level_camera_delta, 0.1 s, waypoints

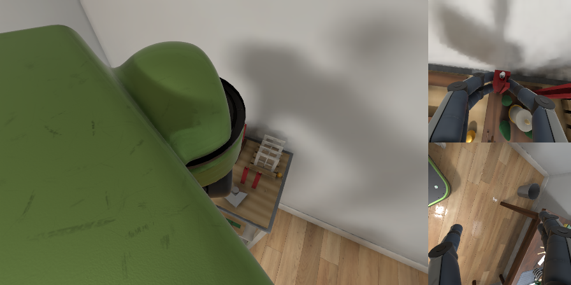R 405 887 -251, 43 90 2, 90 -43 3, 126, tips 0 -75 146, 12 74 147, -12 74 147. L 48 842 745, 25 75 62, 92 1 -39, 16, tips 0 18 145, 12 -15 146, -12 -16 146. Base. Head 68 55. Camera 998, 0 82 58, 100 0 0

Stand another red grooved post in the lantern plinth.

R500500500500500500500i500500500m500500500 L500504500500500500485t500490496i500509497m500508497 B500500500 E499500
